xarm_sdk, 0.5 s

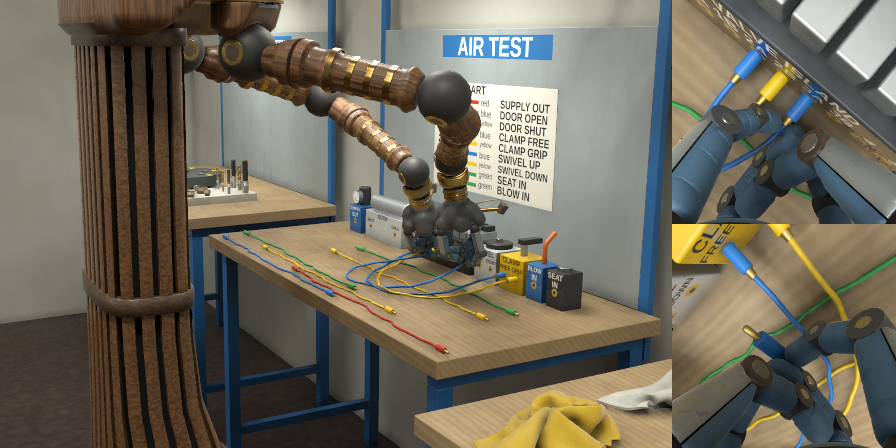R 652 -279 71, 20 1 -98, -98 -4 -20, 0, tips 0 35 115, 14 0 157, 1 -7 139, -9 0 156. L 718 -25 46, 41 28 -87, 91 -13 39, 0, tips 0 -34 115, 12 -5 177, 0 7 139, -12 -1 178. Base. Camera -644 -2087 628, 45 87 -20, 89 -46 0
right.set_servo_cartesian([652.1, -279.3, 70.8, -168.2, 0.0, -87.5])
right.set_gripper_position(0)
right.move_thumb(0.0, 35.3, 115.1)
right.move_index(14.4, 0.4, 156.8)
right.move_middle(0.5, -6.5, 139.4)
right.move_ring(-9.0, 0.1, 156.1)
left.set_servo_cartesian([717.6, -25.1, 45.9, 155.6, -18.1, 90.1])
left.set_gripper_position(0)
left.move_thumb(0.0, -34.4, 114.7)
left.move_index(11.5, -5.0, 177.2)
left.move_middle(0.0, 7.4, 139.4)
left.move_ring(-12.4, -0.9, 178.0)
base.move(0.0, 0.0, 0.0)

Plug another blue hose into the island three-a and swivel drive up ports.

right.set_servo_cartesian([651.9, -279.2, 71.1, -168.2, -0.1, -87.5])
right.move_thumb(0.0, 34.4, 121.8)
right.move_index(8.6, 0.2, 152.5)
right.move_middle(0.3, -12.9, 130.4)
right.move_ring(-2.4, 0.3, 150.2)
left.set_servo_cartesian([716.0, -25.5, 45.8, 155.7, -18.1, 90.1])
left.move_thumb(0.0, -33.6, 118.0)
left.move_index(17.2, -0.4, 177.0)
left.move_middle(0.0, 11.8, 133.2)
left.move_ring(-18.0, -0.2, 177.8)
base.move(-0.2, 0.0, 0.0)
